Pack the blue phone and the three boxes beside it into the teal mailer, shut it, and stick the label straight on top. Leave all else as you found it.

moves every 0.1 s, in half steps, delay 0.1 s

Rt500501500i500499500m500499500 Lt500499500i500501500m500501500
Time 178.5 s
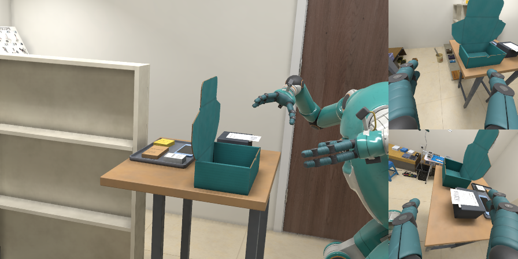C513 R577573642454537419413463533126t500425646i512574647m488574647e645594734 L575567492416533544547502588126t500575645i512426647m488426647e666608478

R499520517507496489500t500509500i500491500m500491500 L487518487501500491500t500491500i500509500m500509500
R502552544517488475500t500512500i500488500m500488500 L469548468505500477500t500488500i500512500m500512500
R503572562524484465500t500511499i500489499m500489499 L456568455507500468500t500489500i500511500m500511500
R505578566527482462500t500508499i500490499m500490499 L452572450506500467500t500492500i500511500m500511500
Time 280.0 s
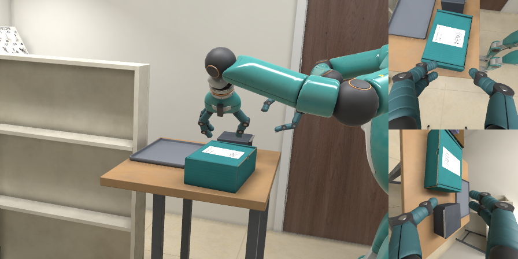C513 R568569597418554480443419514059t500461645i512538647m488538646e630536682 L523566531513582556598500479060t500539645i512462647m488462647e582533466

hold
hold
hold
hold
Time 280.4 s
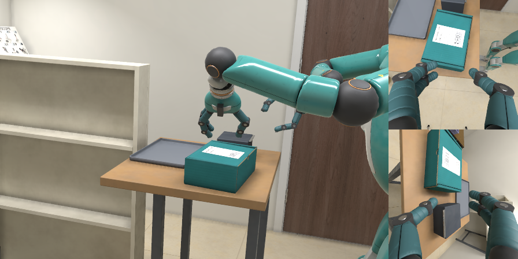C513 R568569597418554480443419514059t500461645i512538647m488538646e630536682 L523566531513582556598500479060t500539645i512462647m488462647e582533466

hold
hold
hold
hold
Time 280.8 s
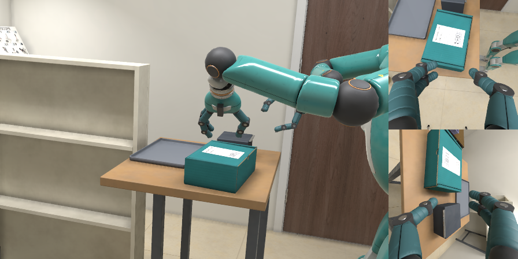C513 R568569597418554480443419514059t500461645i512538647m488538646e630536682 L523566531513582556598500479060t500539645i512462647m488462647e582533466

done
